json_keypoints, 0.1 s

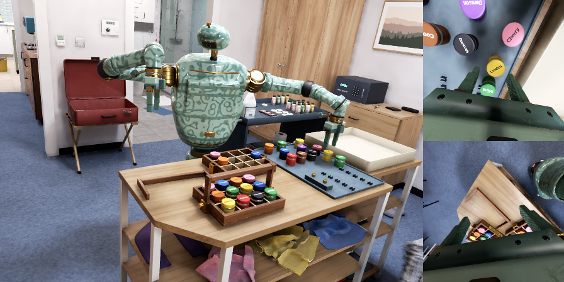R 471 -330 273, 20 1 -98, -93 31 -19, 110. L 413 558 97, -1 0 -100, -37 93 0, 60. Base. Camera 1723 -439 617, -90 26 -35, 24 97 10
{"right": {"points": [447.3, -331.6, 391.1, 531.8, -350.5, 285.6, 410.5, -310.4, 261.4]}, "left": {"points": [414.4, 559.0, 216.7, 398.7, 595.6, 96.6, 428.3, 521.3, 96.7]}, "base": [0.0, 0.0, 0.000]}

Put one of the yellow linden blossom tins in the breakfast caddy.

{"right": {"points": [447.5, -331.9, 390.9, 532.0, -350.8, 285.4, 410.7, -310.7, 261.2]}, "left": {"points": [413.6, 564.4, 216.5, 398.0, 601.5, 96.6, 427.6, 527.2, 96.4]}}
